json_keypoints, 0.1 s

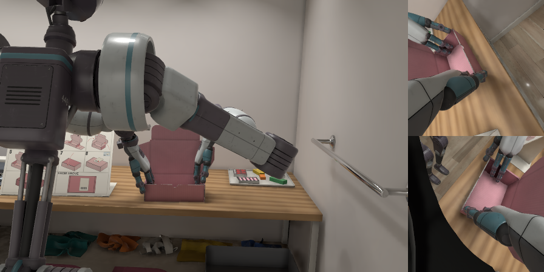R 662 -428 886, 4 -62 -79, 5 79 -61, 29, tips 90 108 107, 42 151 140, 7 162 149. L 604 -68 858, 20 49 -85, -27 86 44, 30, tips 89 -108 107, 42 -152 140, 9 -164 148. Base. Camera -930 -379 1329, 98 1 -17, 2 -100 3
{"right": {"points": [657.0, -354.3, 980.3, 661.1, -447.4, 900.9, 663.5, -408.9, 870.9], "thumb": [89.5, 107.6, 107.0], "index": [41.9, 151.3, 140.3], "middle": [7.0, 162.3, 149.1]}, "left": {"points": [579.6, -127.5, 959.3, 597.2, -47.0, 868.6, 610.5, -89.7, 846.9], "thumb": [88.6, -107.8, 107.0], "index": [42.2, -151.8, 140.4], "middle": [8.8, -163.9, 147.7]}, "base": [0.0, 0.0, 0.000]}

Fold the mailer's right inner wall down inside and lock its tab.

{"right": {"points": [662.5, -344.1, 978.5, 667.8, -443.2, 907.4, 669.3, -410.2, 876.0], "thumb": [85.7, 107.9, 108.5], "index": [42.3, 149.6, 142.2], "middle": [7.4, 158.9, 151.1]}, "left": {"points": [583.1, -128.0, 946.2, 598.8, -43.6, 859.3, 610.4, -81.8, 836.4], "thumb": [89.1, -107.5, 107.1], "index": [40.7, -144.6, 144.8], "middle": [13.9, -164.3, 147.5]}, "base": [-0.1, 0.0, 0.000]}
